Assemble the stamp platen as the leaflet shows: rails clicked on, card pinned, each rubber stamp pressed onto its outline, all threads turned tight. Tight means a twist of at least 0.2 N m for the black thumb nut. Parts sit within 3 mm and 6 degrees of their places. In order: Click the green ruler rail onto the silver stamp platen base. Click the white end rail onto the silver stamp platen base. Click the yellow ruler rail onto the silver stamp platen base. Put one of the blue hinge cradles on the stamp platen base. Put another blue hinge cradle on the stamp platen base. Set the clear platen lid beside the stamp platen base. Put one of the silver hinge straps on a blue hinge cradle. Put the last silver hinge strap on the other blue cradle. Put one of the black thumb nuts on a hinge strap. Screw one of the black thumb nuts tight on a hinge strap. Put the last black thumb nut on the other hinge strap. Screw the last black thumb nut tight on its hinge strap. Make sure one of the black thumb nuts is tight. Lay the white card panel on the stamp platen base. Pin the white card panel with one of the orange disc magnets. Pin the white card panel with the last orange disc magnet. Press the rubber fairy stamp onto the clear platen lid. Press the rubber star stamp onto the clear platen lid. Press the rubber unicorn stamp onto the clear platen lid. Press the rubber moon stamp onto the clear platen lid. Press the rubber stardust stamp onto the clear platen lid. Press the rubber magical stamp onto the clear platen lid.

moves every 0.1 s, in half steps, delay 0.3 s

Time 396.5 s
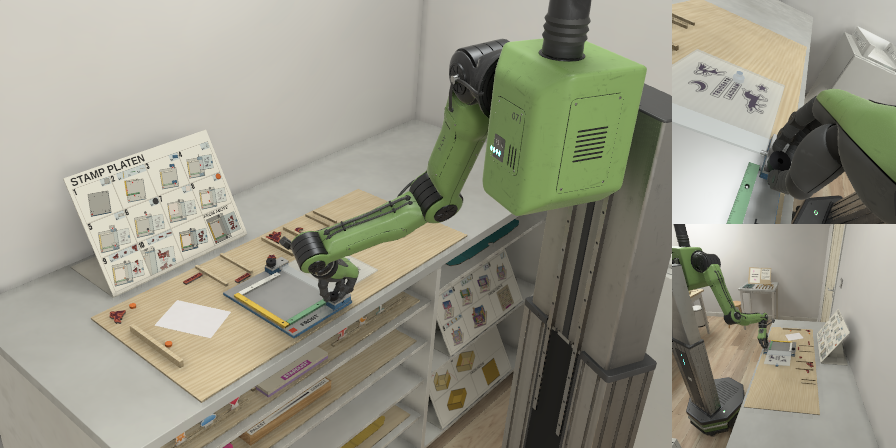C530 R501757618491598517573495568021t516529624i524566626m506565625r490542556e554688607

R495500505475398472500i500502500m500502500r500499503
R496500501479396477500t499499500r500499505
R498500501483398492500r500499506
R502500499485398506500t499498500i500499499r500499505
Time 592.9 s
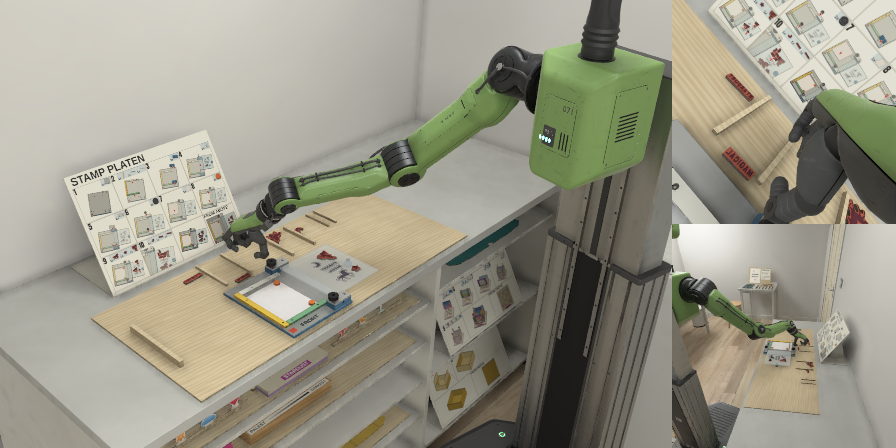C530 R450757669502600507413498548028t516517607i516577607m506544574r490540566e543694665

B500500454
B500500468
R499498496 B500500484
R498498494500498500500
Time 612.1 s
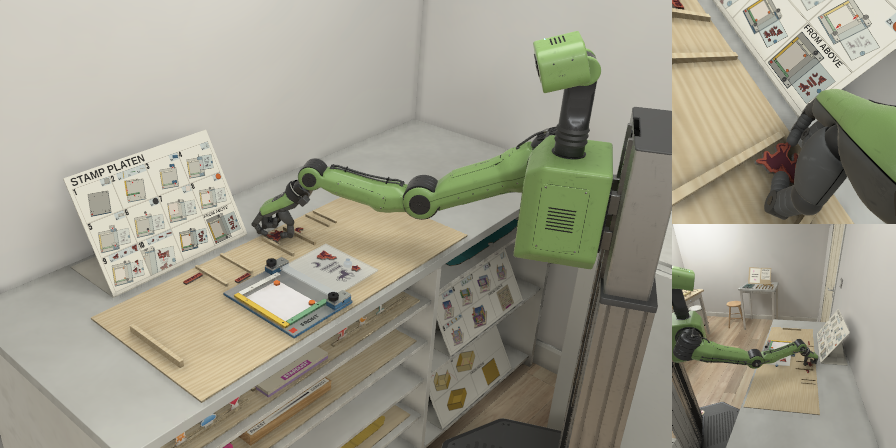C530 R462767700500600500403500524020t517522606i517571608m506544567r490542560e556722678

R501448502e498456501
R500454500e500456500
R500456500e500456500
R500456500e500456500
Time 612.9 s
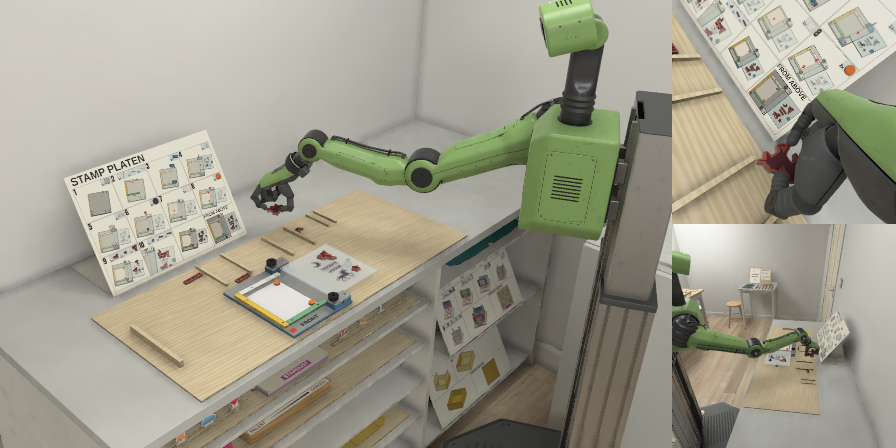C530 R462746700500600500403500524020t517522606i517571608m506544567r490542560e556703678

R500458500e500456500
R500456500e500456500
R500454500e500456500
R500454500e500456500
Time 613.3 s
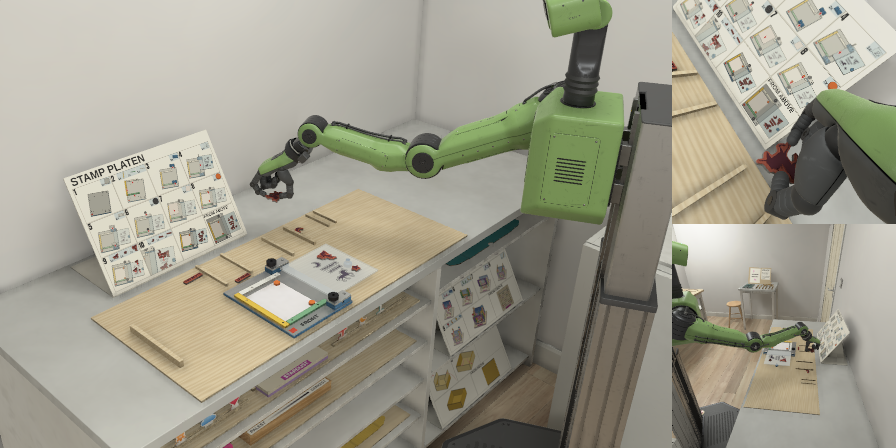C530 R462736700500600500403500524020t517522606i517571608m506544567r490542560e556694678

R502456499e500456500
R502458499e500456500
R500456500e500456500
R500458500e498456501
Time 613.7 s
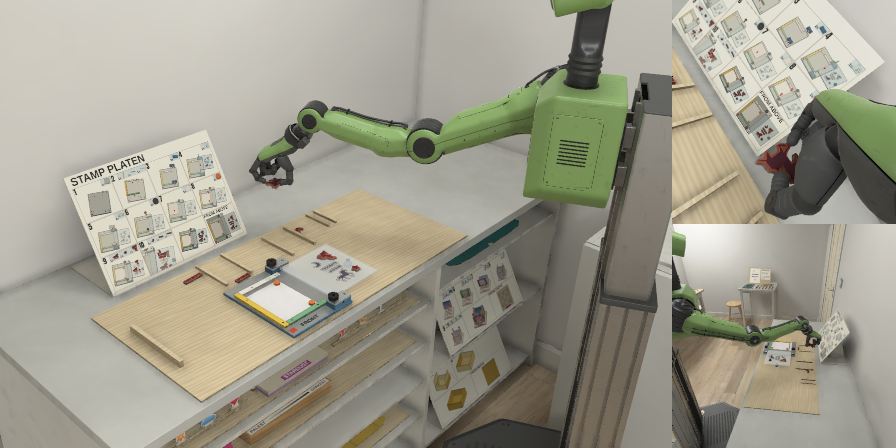C530 R462727700500600500403500524020t517522606i517571608m506544567r490542560e556684678

R500456500e498456501
R500458500e500456500
R500456500e500456500
R500456500e500456500
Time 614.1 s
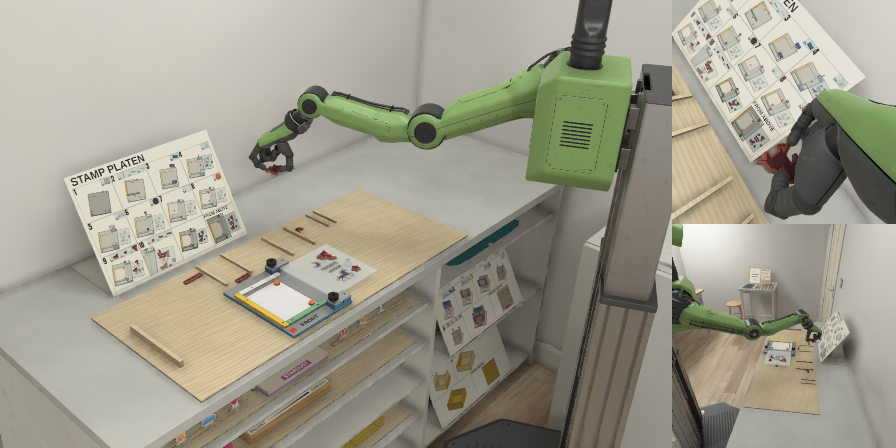C530 R462717700500600500403500524020t517522606i517571608m506544567r490542560e556674678

R500458500e500456500
R500466500e500456500
R500476500e500466500
R500486500e500482500
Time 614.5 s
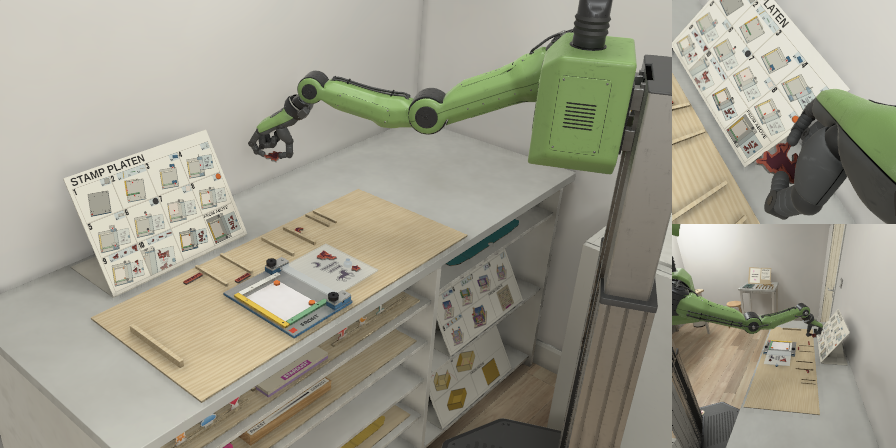C530 R462708700500600500403500524020t517522606i517571608m506544567r490542560e556665678

hold
R500498500
hold
hold
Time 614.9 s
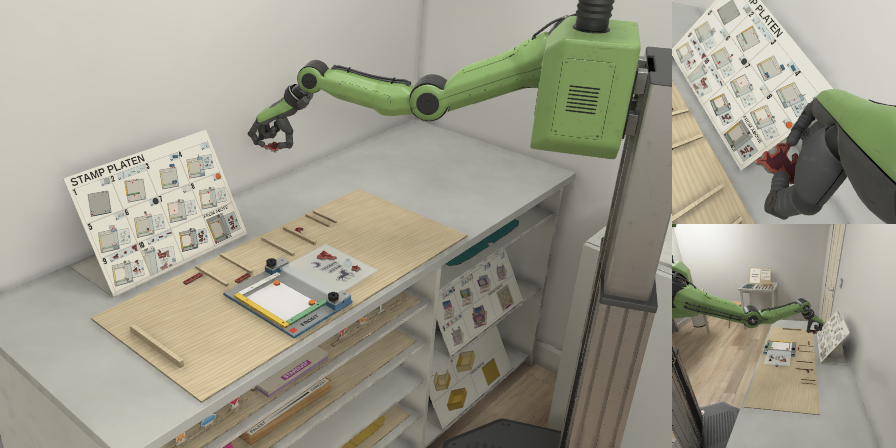C530 R462704700500600500403500524020t517522606i517571608m506544567r490542560e556660678

R512512505495508495500
R522528513488518493500
R533542522483528490500
R540548526480534489500
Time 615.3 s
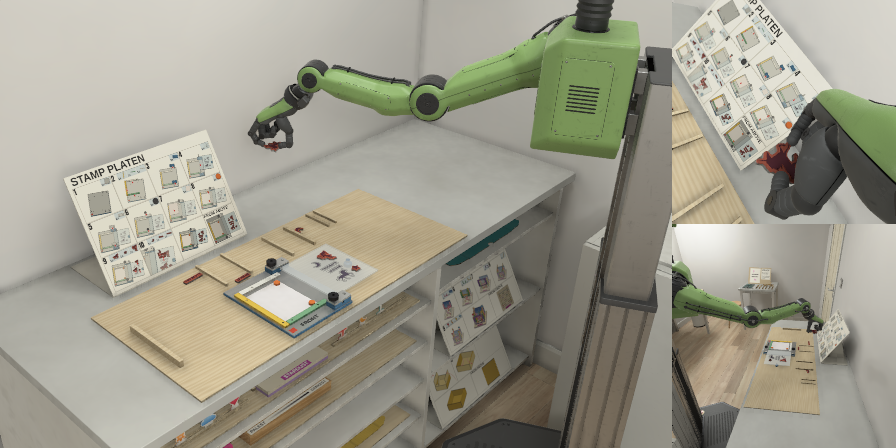C530 R462704700500600500403500525020t517522606i517571608m506544567r490542560e556661679

R548550530480540487500
R552552531479544485500
R553552533481544484500
R555552534483544484500
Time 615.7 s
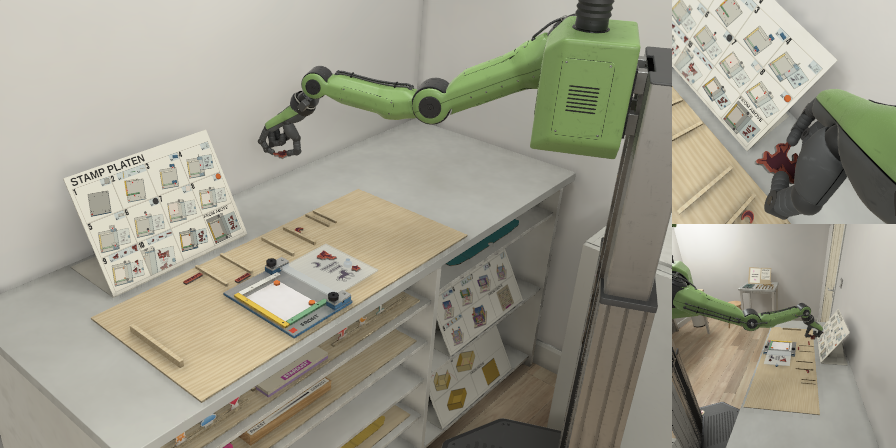C530 R470713704507599486411512545020t517522606i517571608m506544567r490542560e560665682

R557550534484546486500
R557548534486548485500
R559544533487548485500
R559544533490548486500
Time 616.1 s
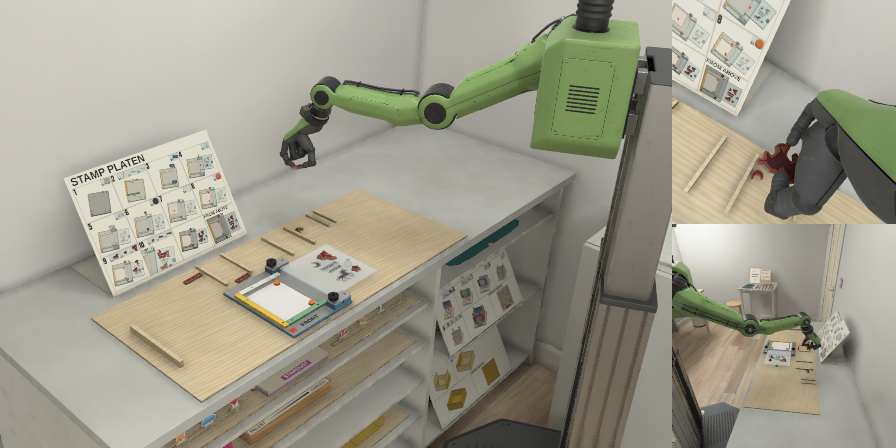C530 R482724711510595469433529569020t517522606i517571608m506544567r490542560e565670686

R562544535492548486500
R562540535492548486500
R563538534494548485500
R565538534496548487500
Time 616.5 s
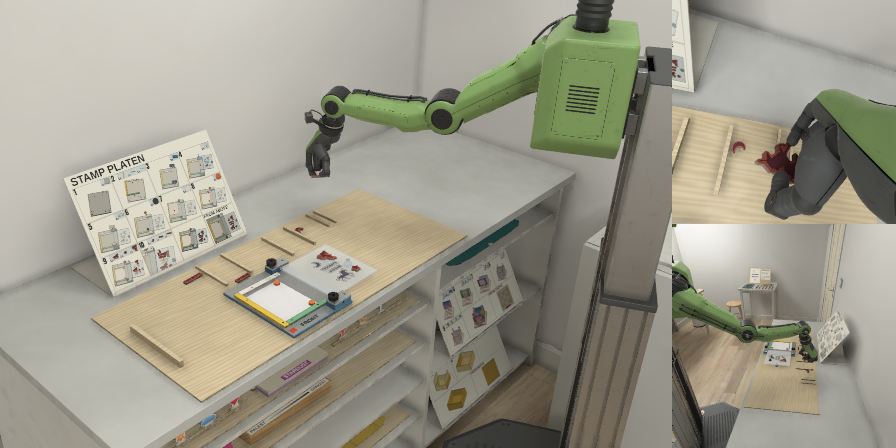C530 R494734717505590457465542584020t517522606i517571608m506544567r490542560e570674690

R568536535498550486500
R570532535500550485500
R570530535502548485500
R572530534502548485500
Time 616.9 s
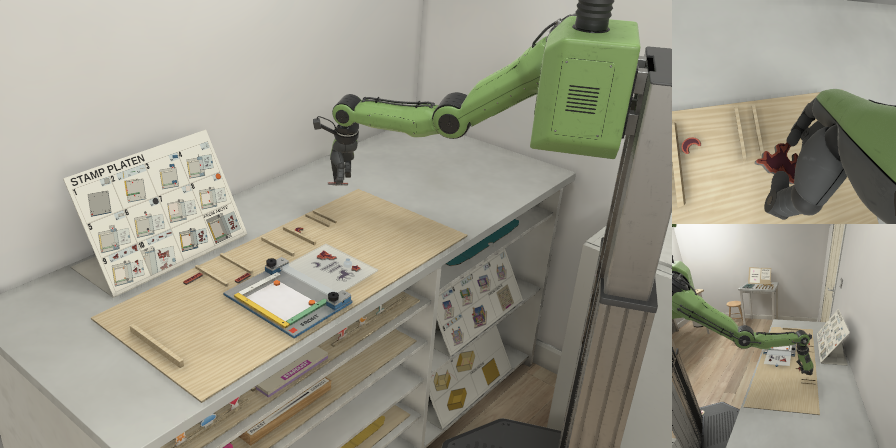C530 R508743724498588453502547588020t517522606i517571608m506544567r490542560e576678693

R572528534504548484500
R574526534506548484500
R573522532508548485500
R577520531510548485500
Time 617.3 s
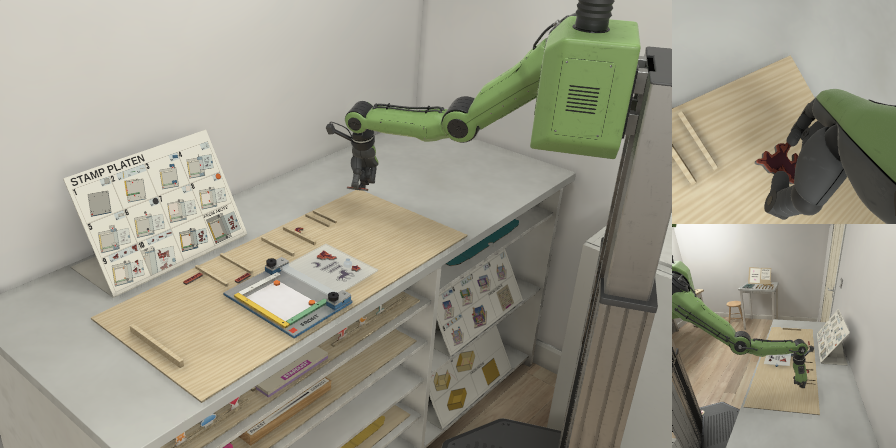C530 R523750732491590456540544581020t517522606i517571608m506544567r490542560e582681697

R577516531512548484500
R578514532512546484500
R579512530514546484500
R581510529516546483500
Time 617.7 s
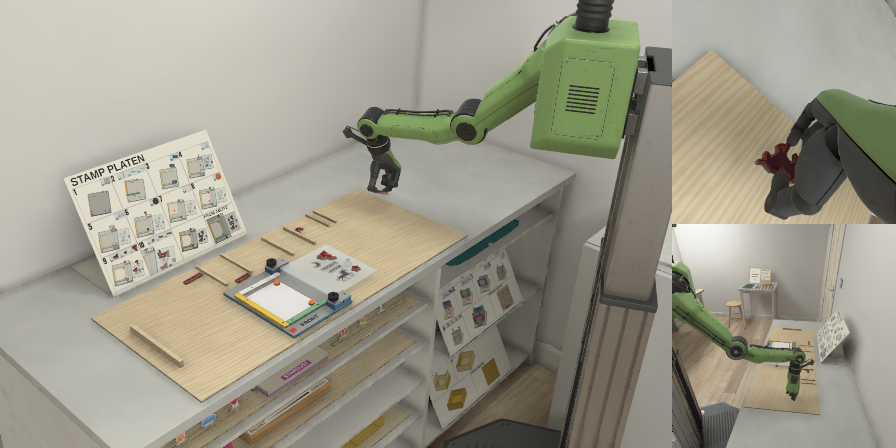C530 R539755739487593467571532563020t517522606i517571608m506544567r490542560e589684700

R580506528518544483500
R580504528518544483500
R579502524520542482500
R572498521520538484500
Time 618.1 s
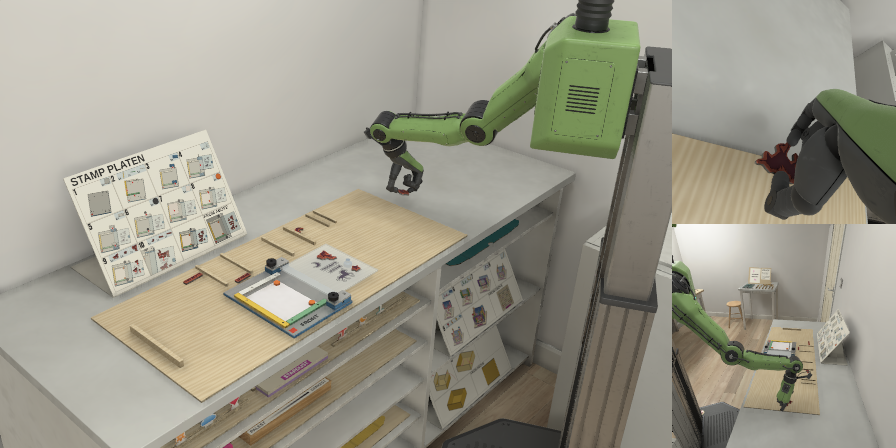C530 R555758746489598482591517537020t517522606i517571608m506544567r490542560e595686703

R559496517517530487500
R543496513514522490500
R524498506507512494500
R509498502t501501500i501496498m500499501r500499501
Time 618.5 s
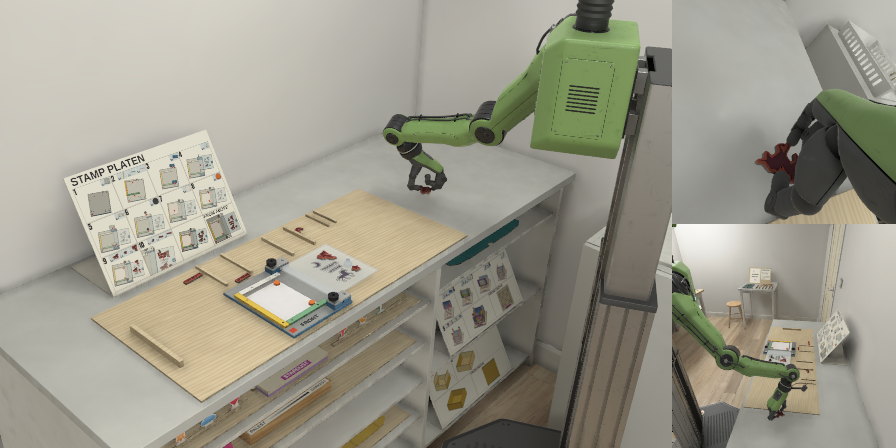C530 R572758752499600499600502509020t517522606i517571608m506544567r490542560e601687706

hold
hold
hold
hold
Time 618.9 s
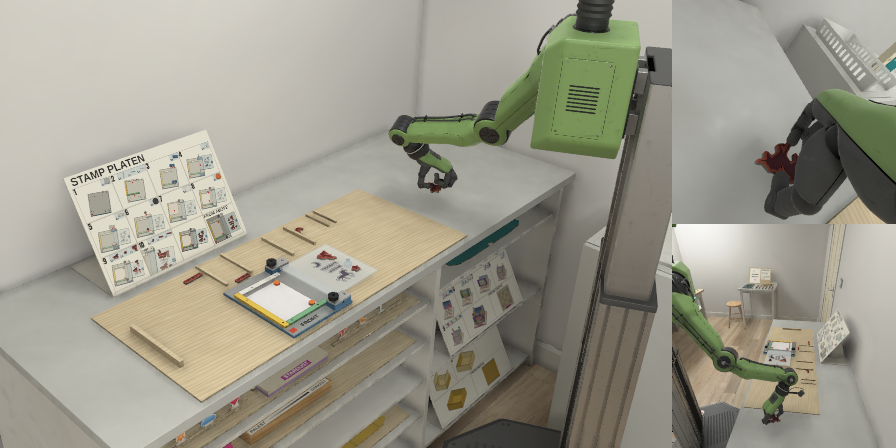C530 R576758753502600503600498502020t517522607i517570607m506544568r490541560e602687706

B500500501
B500500507
B500500516
B500500526
B500500535
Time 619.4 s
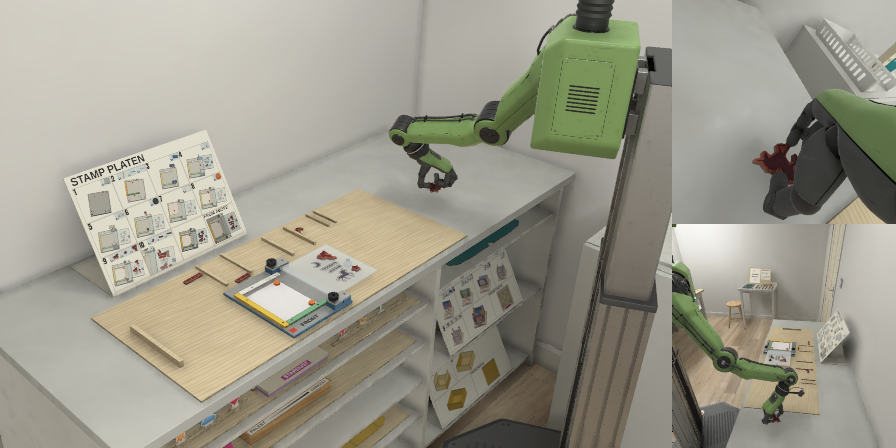C530 R576758753502600503600498502020t518522607i517570607m506543568r490541560e602687706

R497498497 B500500543
B500500549
B500500556
Rt499502499i500498500 B500500562
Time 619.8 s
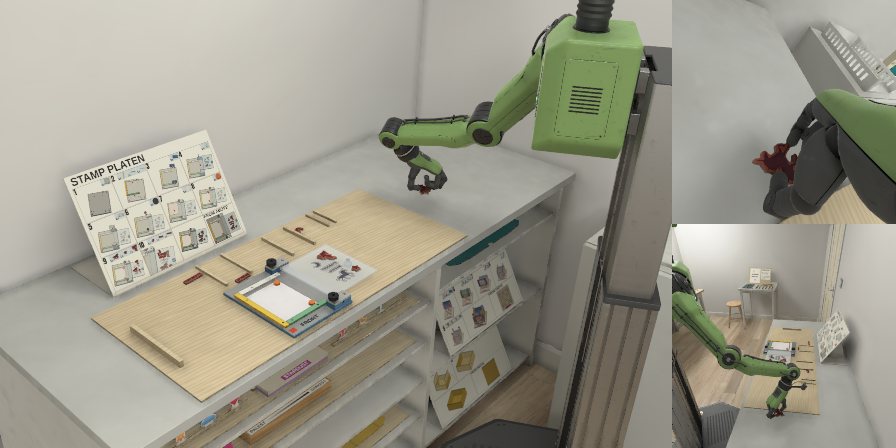C530 R564758748502600503599498511020t518522607i517570607m506543568r490541560e593687702

B500500568
B500500572
R499500498 B500500576
B500500579
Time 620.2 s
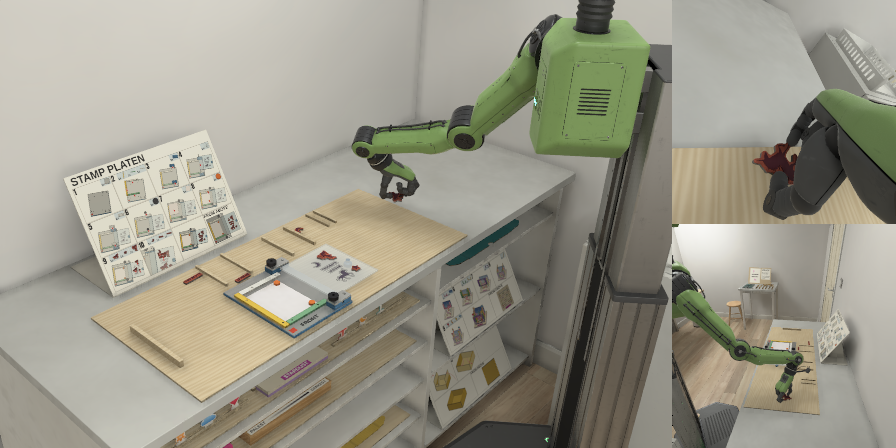C530 R541757733501600503596498528020t517522607i517570607m506543568r490541560e577687693

B500500581
B500500582
B500500582
B500500582
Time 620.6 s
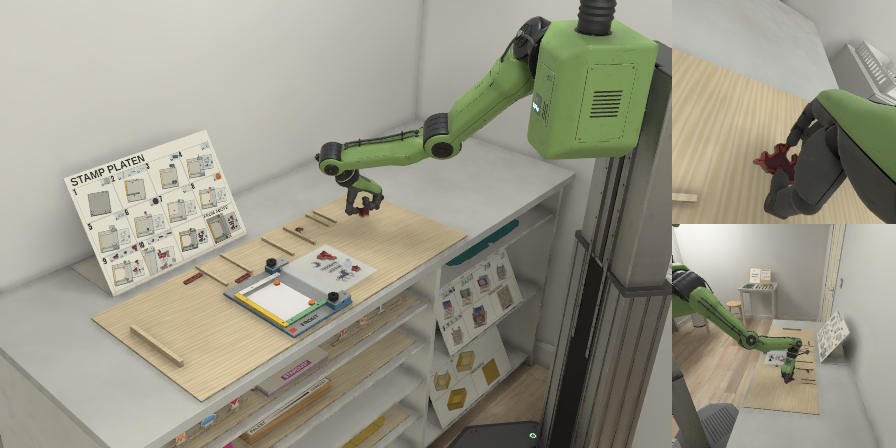C530 R516757709501600504587498549020t517522607i517570608m506543568r490541560e560687678

B500500580
B500500578
B500500574
B500500569
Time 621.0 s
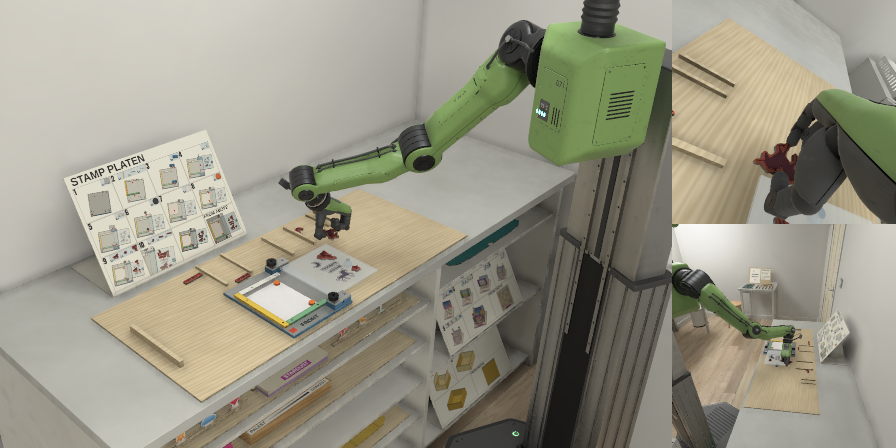C530 R496757677500600504572498569020t517522607i517570608m506543568r490541560e546687658

B500500564
B500500558
B500500551
B500500543
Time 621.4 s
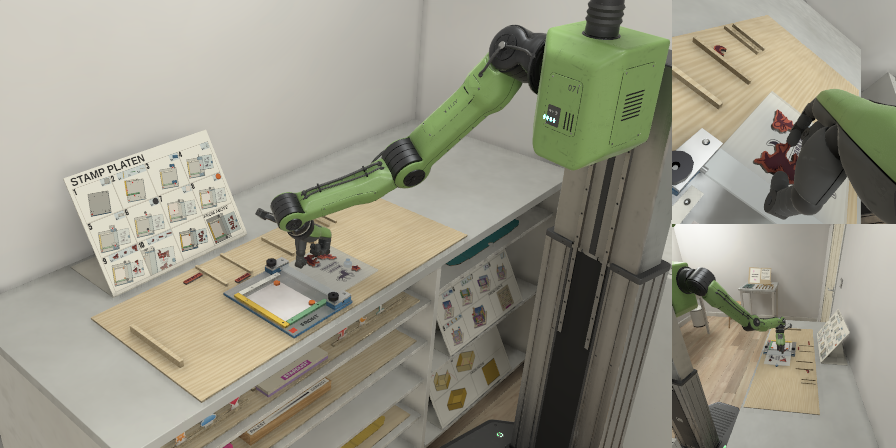C530 R486757645499600504555498583020t517522607i517570608m506543568r490541560e539687638

R499500502 B500500536
B500500528
B500500519
R500500500 B500500510
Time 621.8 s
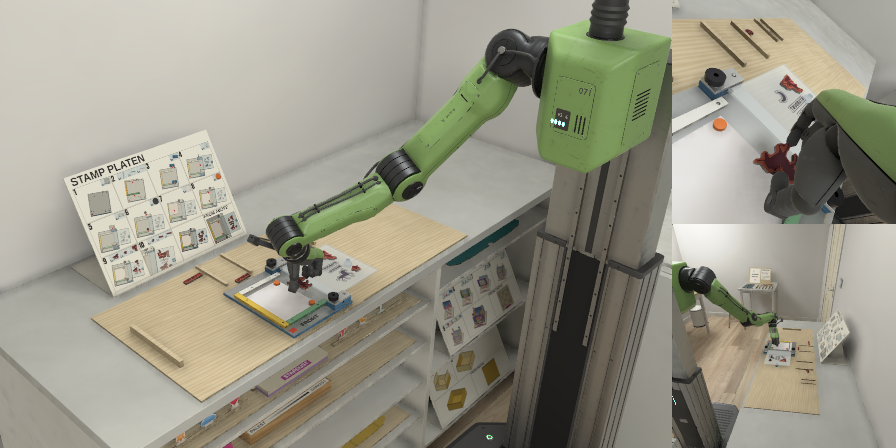C530 R482757623498600503543498590020t517522607i517570608m506543568r490541560e536687625

B501500503
R501500502 B506500500
B512500499
B519500500
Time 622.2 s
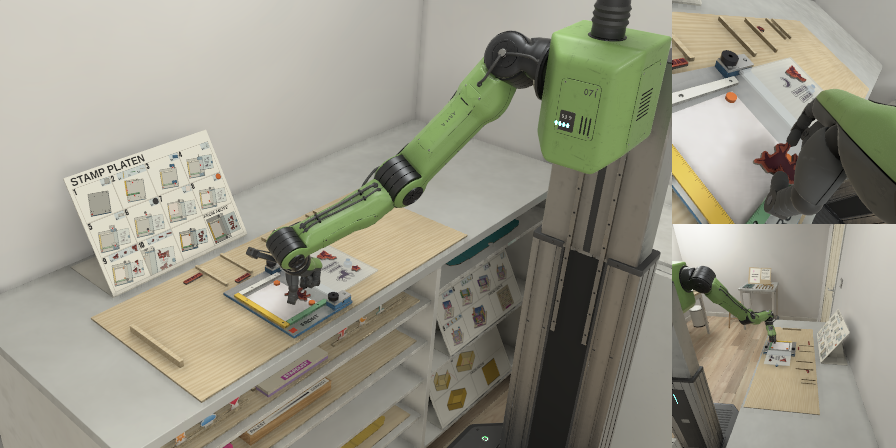C530 R482757616498600503538498592020t517522607i517570608m506543568r490541560e535687621

B526500500
B534500500
B539500500
B545500500
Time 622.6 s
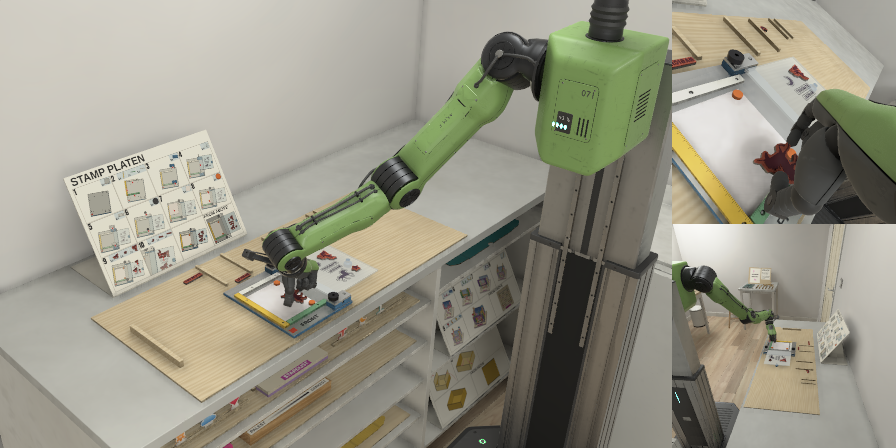C530 R477757610498600503538498593020t517522607i517570608m506543568r490541560e530687615

B550500500
B555500499
B559500499
B563500500
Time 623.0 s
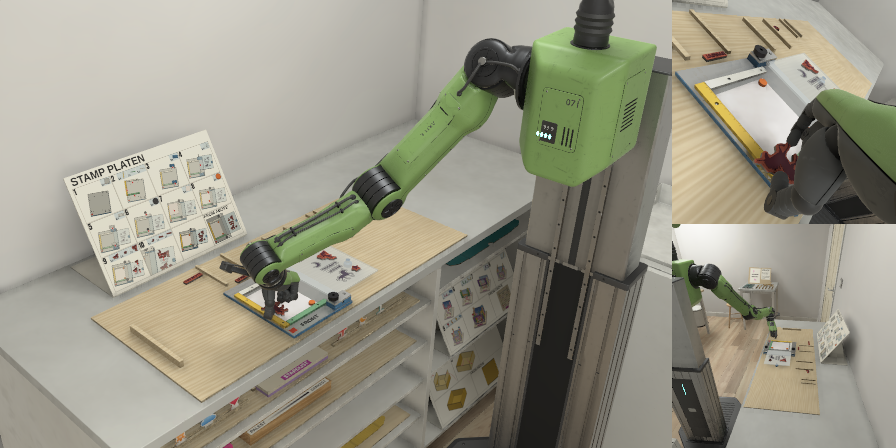C530 R466757598498600503538498592020t517522607i517570608m506543568r490541560e518687601

B567500500
B569500500
B571500500
B572500500
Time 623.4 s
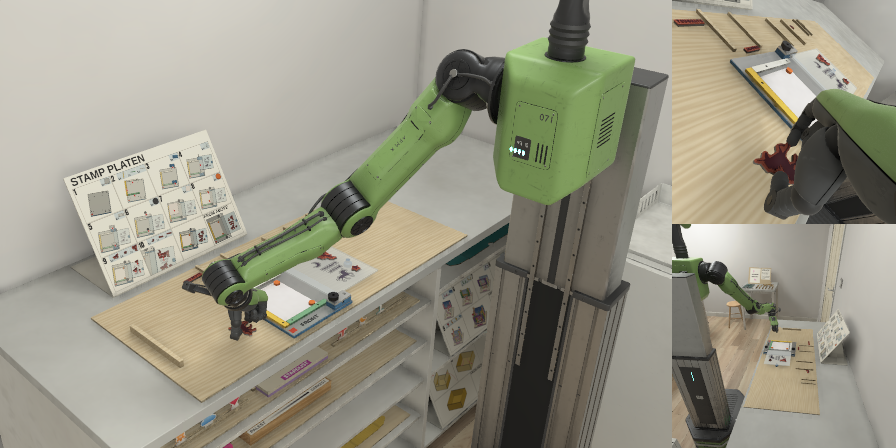C530 R447757576498600503538498592020t517522607i517570608m506543568r490541560e500687581

B573500500
B572500500
B571500500
B570500500
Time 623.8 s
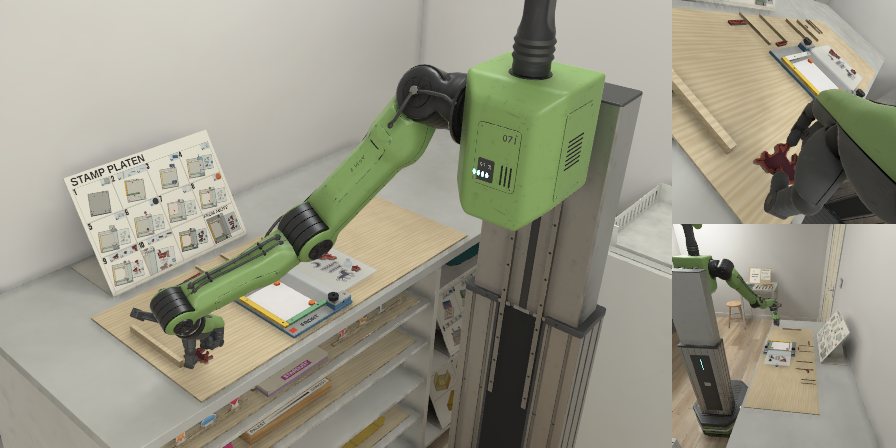C530 R429757555498600503538498592020t517522607i517570608m506543568r490541560e480687557

B568500500
B566500499
B562500499
B557500500
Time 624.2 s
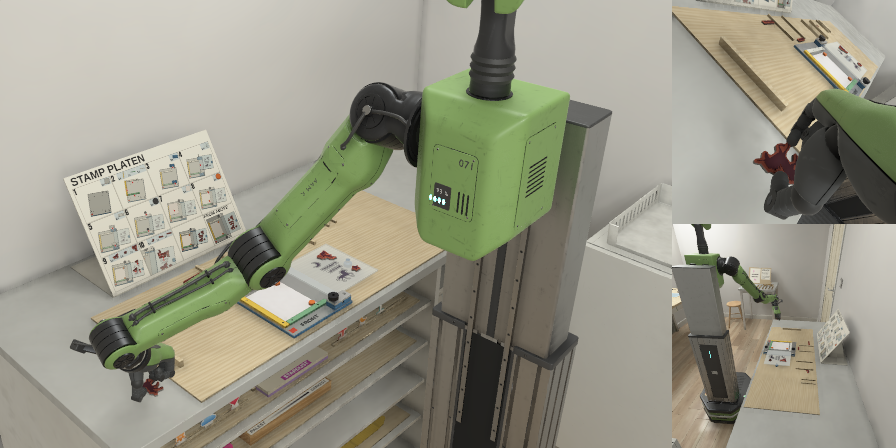C530 R408757531498600503538498592020t517522607i517570608m506543568r490541560e460687534

B553500500
B548500500
B542500500
B536500500
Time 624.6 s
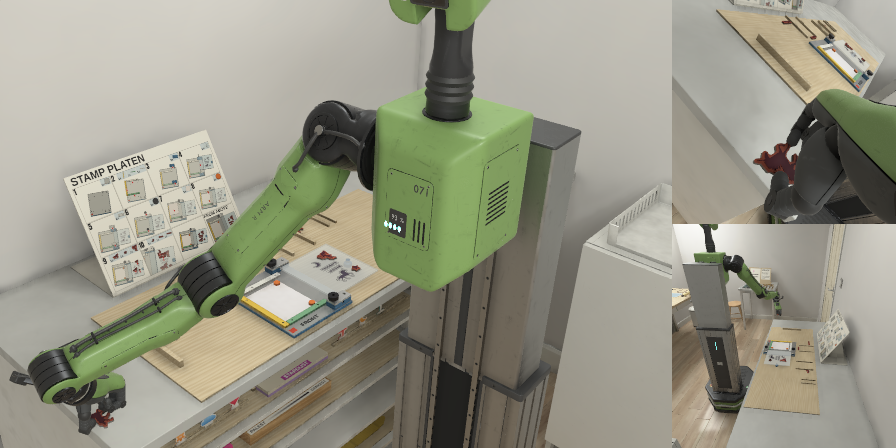C530 R391758512498600503538497592020t517522607i517570608m506543568r490541560e443687515

B531500500
B524500500
B517500500
B510500500
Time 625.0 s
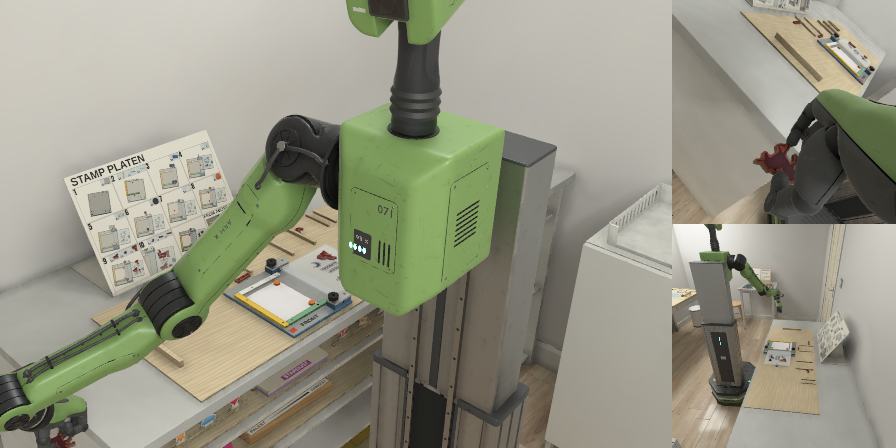C530 R379758498498600503538497592020t517522607i517570608m506543568r490541560e432687502

hold
hold
hold
B500500498
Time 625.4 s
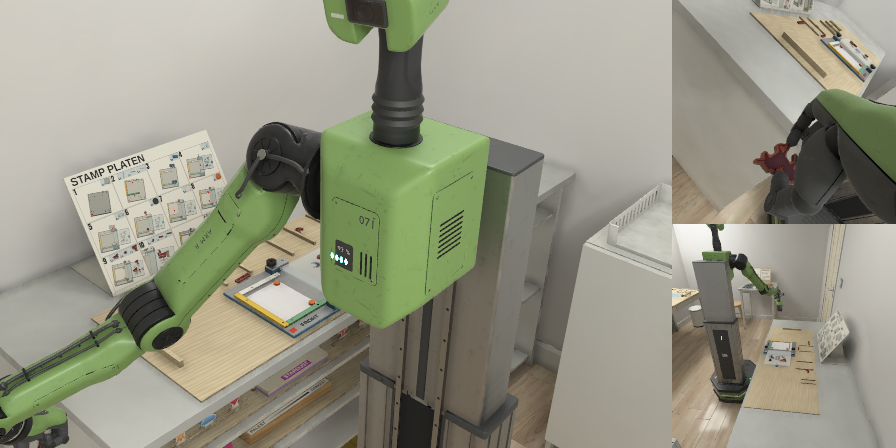C530 R375758493498600504538497592020t517522607i517570608m506543568r490541560e429687499

B501500492
B501500484
B500500476
B499500469
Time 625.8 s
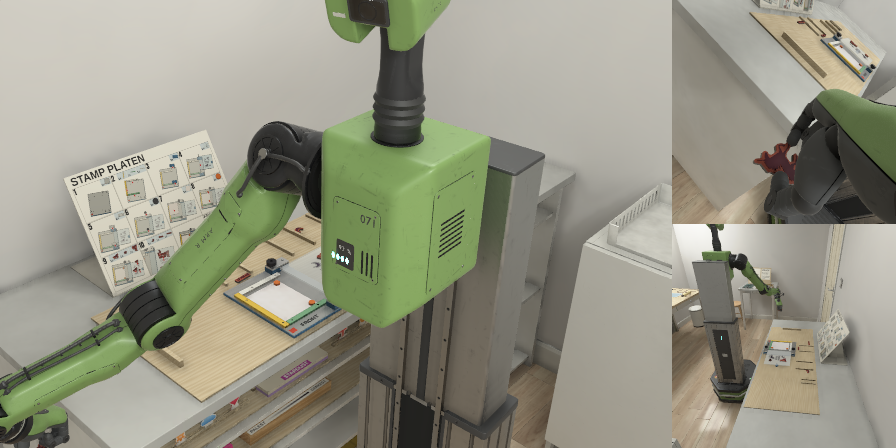C530 R375757494498600503539498592020t517522607i517570608m506543568r490541560e429687499

R501500504 B500500462
B500500456
B500500450
B500500444
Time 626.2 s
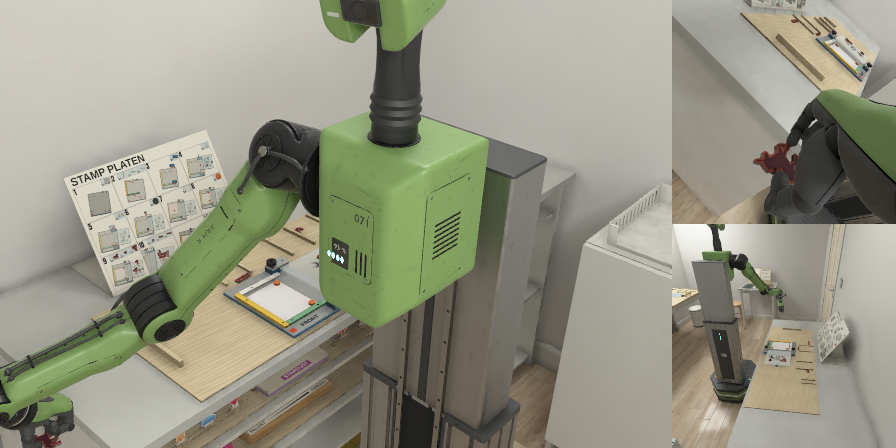C530 R376757506499600504546498589020t517522607i517570608m506543568r490541560e430687508

B500500438
R501498502 B500500433
B500500430
B500500426
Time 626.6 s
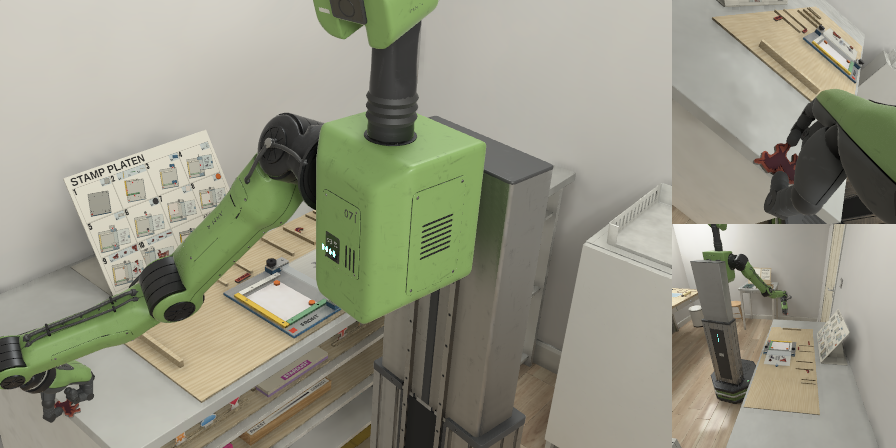C530 R380758530499600504559497581020t517522607i517570608m506543568r490541560e435687524

B500500422
B500500419
R502500501 B500500418
R502500501500500500500 B500500417
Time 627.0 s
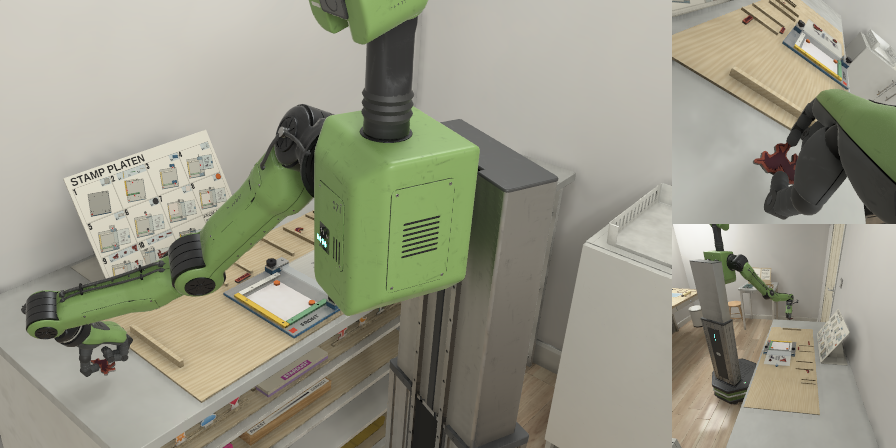C530 R392757560500600504575497566020t517522607i517570608m506543568r490541560e444687544

B500500416
B500500415
B500500416
B500500418
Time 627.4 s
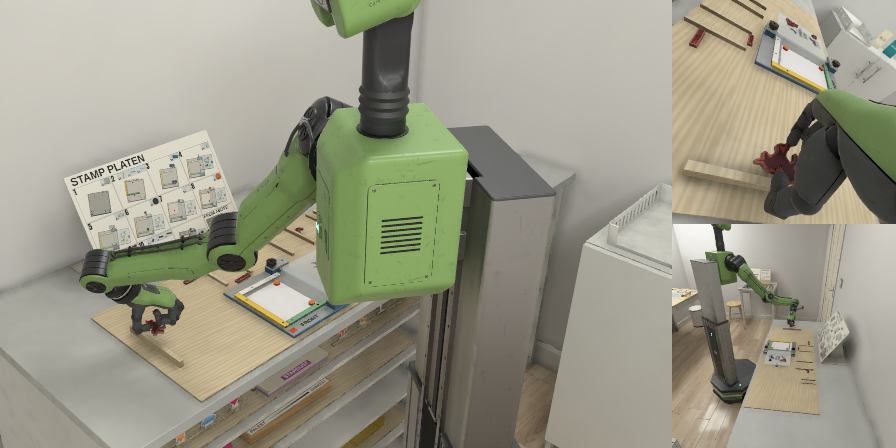C530 R414758592501600504589497545020t517522607i517570608m506543568r490541560e460687563

B500500420
B500500423
R499498498 B500500427
B500500430
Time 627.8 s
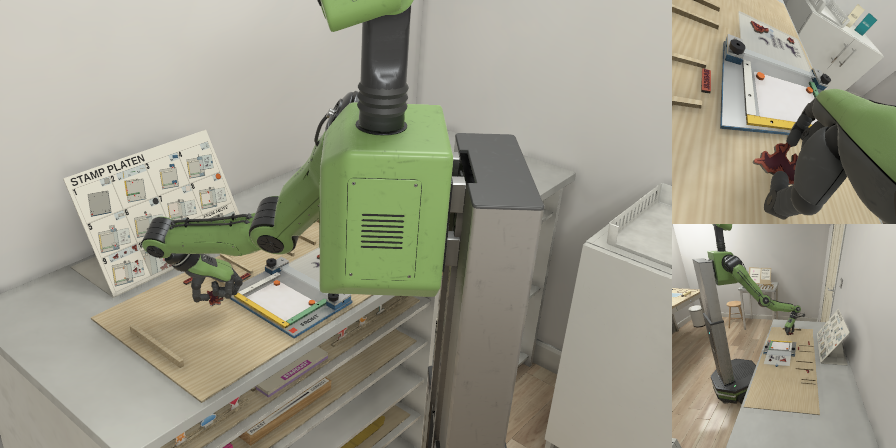C530 R443758617502600503598497522020t517522607i517570608m506543568r490541560e480687577

B500500435
B500500440
B500500446
R499500498 B500500452
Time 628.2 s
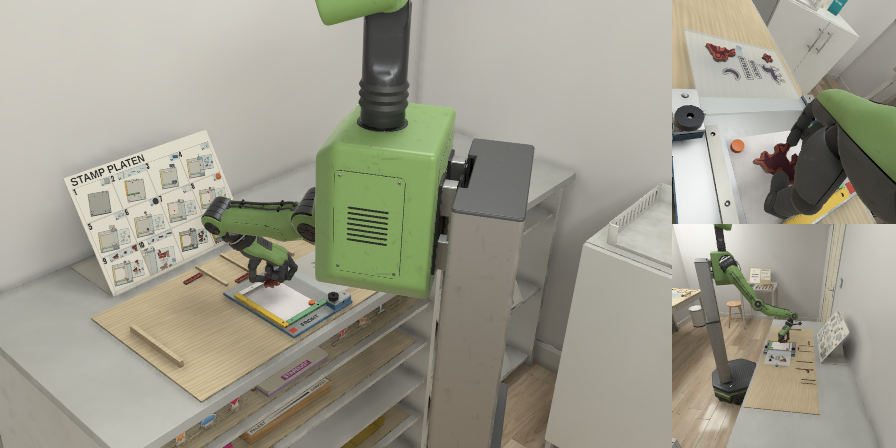C530 R473757632503600503600497500020t517522607i517570608m506543568r490541560e500687584

B500500458
B500500465
B500500472
B500500479
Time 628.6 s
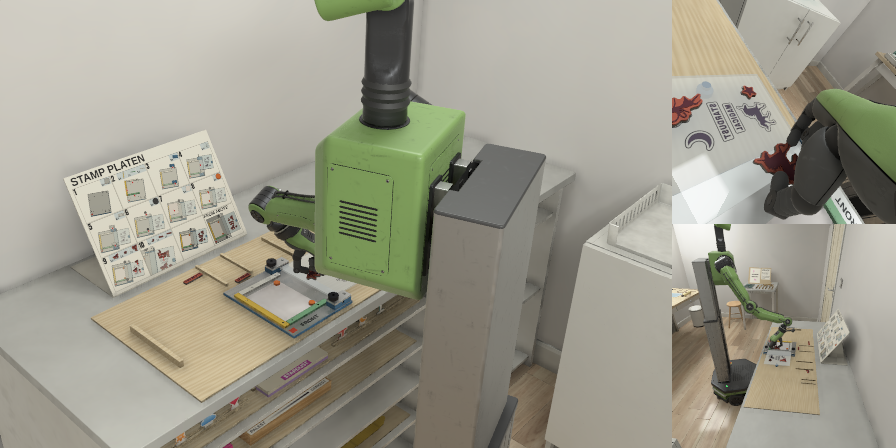C530 R496758638503600502599497484020t517522607i517570608m506543568r490541560e514687587

R498498499 B500500486
hold
hold
hold
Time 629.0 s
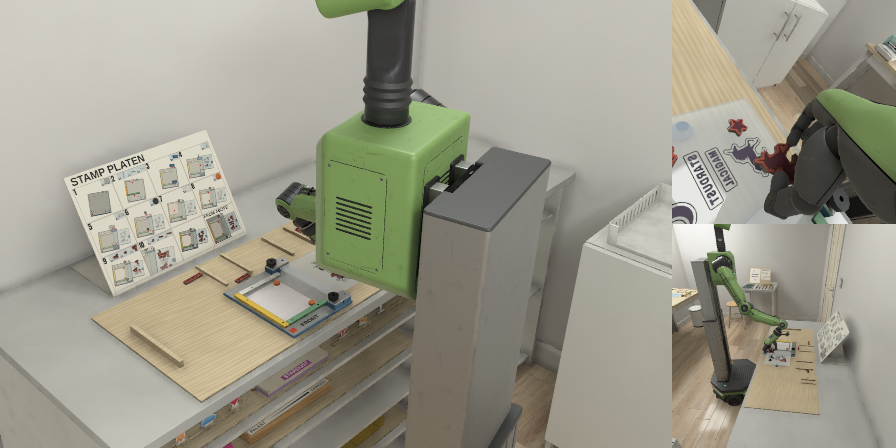C530 R508758640503600502597497476020t517522607i517570608m506543568r490541560e521687588

hold
hold
R503508510499500502500
R505518519497500503500
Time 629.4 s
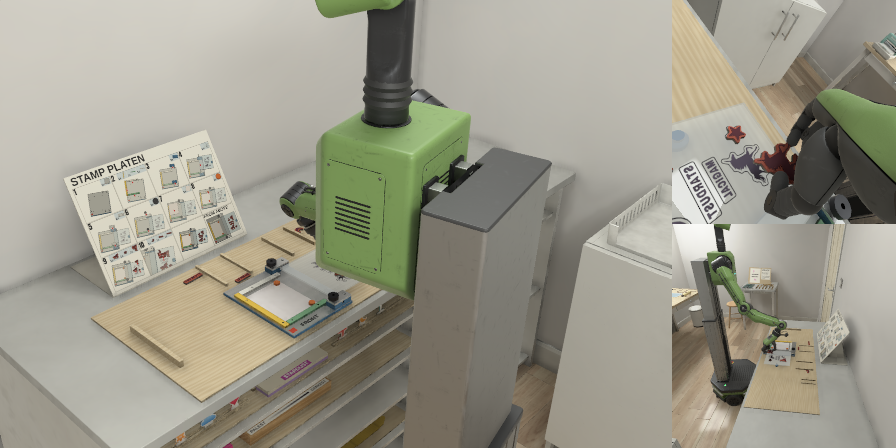C530 R508757640503600502597498476020t517522607i517570608m506543568r490541560e521687588

R504520524497500505500
R504518522497500505500t499502498
R505514517500500506500t500503498m500501499r500501499
R503510512503500503500m500501498r500501498
